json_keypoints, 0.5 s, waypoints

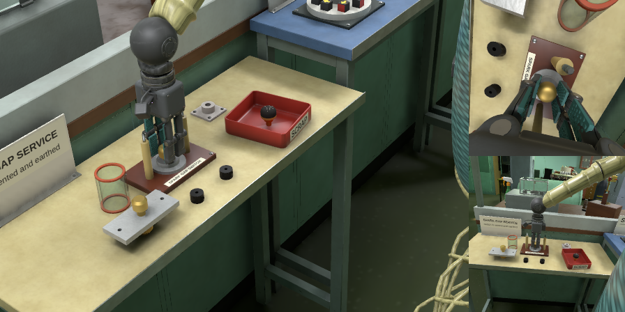R 720 107 55, 1 1 -100, 97 -23 1, 31. Base. Camera 11 1174 918, 38 -72 -58, -90 -43 -6
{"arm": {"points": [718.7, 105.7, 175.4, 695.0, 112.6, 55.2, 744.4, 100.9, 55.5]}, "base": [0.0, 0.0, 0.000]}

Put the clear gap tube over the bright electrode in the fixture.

{"arm": {"points": [718.8, 106.4, 178.1, 688.3, 114.3, 57.9, 750.6, 99.8, 58.2]}, "base": [0.6, 0.0, 0.000]}
